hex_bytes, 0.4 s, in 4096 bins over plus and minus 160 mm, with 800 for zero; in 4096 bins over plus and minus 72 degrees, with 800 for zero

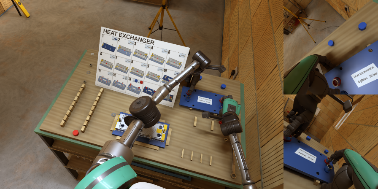R 414 841 542, 14 90 41, 35 -43 83, 64, tips 15 7 124, 23 86 125, 6 86 125, -10 40 66, -22 39 59. L 275 840 661, -15 92 -36, -16 -38 -91, 64, tips 15 -7 124, 24 -86 125, 7 -86 125, -10 -40 66, -21 -39 60. Base. Camera 907, 3 81 59, 100 -4 0

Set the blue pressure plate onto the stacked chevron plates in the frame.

7FB7B389880080080076980284E8057FF7A68008007B18008008008008008008008147C48AA8008008007968077C780080085F8007F9878800800800800800800800800800800
